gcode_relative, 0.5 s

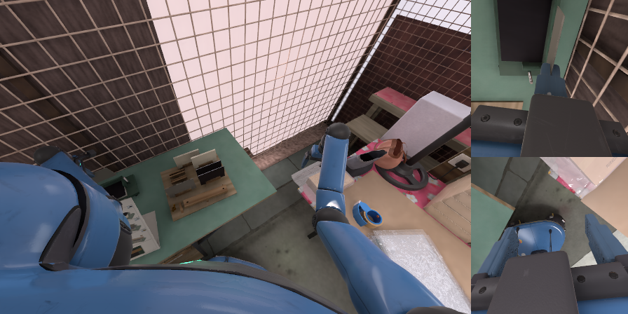R 617 -234 227, 0 0 -100, 0 -100 0, 94. L 335 781 197, 18 18 -97, 68 68 25, 1. Base. Camera 101 19 903, 57 14 -81, 24 -97 0

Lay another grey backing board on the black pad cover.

T2 G91 G1 X-3.3 Y2.7 Z-24.2 A0.2 B-0.4 C-0.1 S0.2
